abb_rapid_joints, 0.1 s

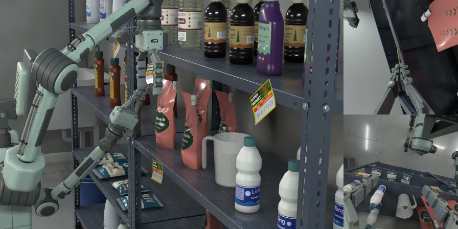R joints 168 25 -137 69 -29 115 -152, 431 -216 708, 0 0 -100, 0 100 0, 116. L joints 25 26 -11 124 -136 -9 -126, 545 164 648, 45 -31 84, 89 10 -44, 0. Torso joints 237. Camera -59 -1636 987, 35 91 -22, 93 -36 1
T_ROB_R: MoveAbsJ [167.7,24.7,-137.3,69.2,-29.5,115.3,-151.8], vmax, fine, tool0;
T_ROB_R: g_MoveTo 116.0;
T_ROB_L: MoveAbsJ [25.2,26.3,-10.8,123.9,-135.9,-9.3,-126.0], vmax, fine, tool0;
T_ROB_L: g_MoveTo 0.0;
Set_torso [236.7];

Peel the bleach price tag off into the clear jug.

T_ROB_L: MoveAbsJ [28.9,32.6,-11.3,128.4,-135.7,6.4,-126.3], vmax, fine, tool0;
